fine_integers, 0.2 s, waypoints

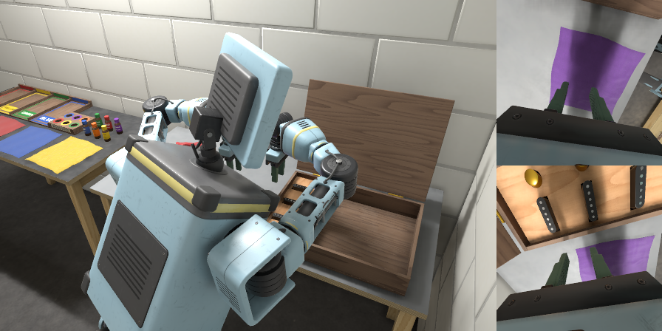R 485 98 132, 0 2 -100, -95 -30 0, 40. L 390 227 136, 1 -3 -100, -95 -31 0, 40. Base. Camera -277 -628 891, 54 63 -56, 74 -67 -3
48520,9811,13169,-25220,18470,272,4028,39005,22658,13600,25222,-18406,409,4023,0,0,0

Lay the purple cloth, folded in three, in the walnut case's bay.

47331,11547,11769,-25214,18634,1,4028,39066,26726,12300,25273,-18613,60,4023,-4,10,1
